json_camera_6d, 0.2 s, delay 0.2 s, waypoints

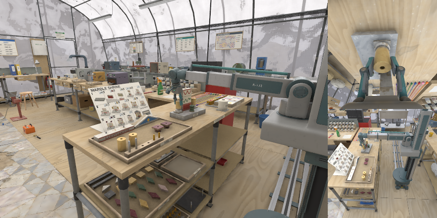R 112 -47 1348, 15 90 40, -70 -19 69, 41. Base. Camera 1294, 0 -96 -27
{"arm": {"position": [0.112, -0.047, 1.348], "rotation": [-0.700, 0.384, -0.602, -0.698, -0.189, 0.690], "gripper": 0.041}, "base": [0.000, 0.000, 0.000]}

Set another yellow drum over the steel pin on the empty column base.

{"arm": {"position": [0.112, -0.042, 1.349], "rotation": [-0.700, 0.384, -0.602, -0.698, -0.189, 0.690], "gripper": 0.031}, "base": [0.000, -0.001, 0.000]}
